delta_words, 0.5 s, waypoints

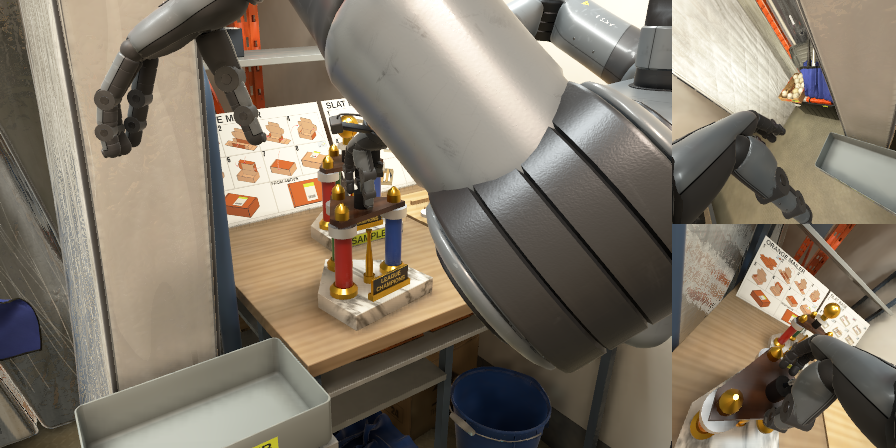R 38 305 890, -1 100 3, -25 -3 97, 61, tips 16 8 124, 27 85 124, 6 85 124, -13 40 66. L -138 101 477, 1 100 1, 100 -1 1, 96, tips 17 13 122, 29 -106 123, 6 -107 125, -18 -107 121. Base. Camera 509, -1 38 93, 100 3 0

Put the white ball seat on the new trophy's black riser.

R right 5 up 86 away 11 ccw 2 close 1t500501500i500500500m500500500r500500500 L right 0 B500500500
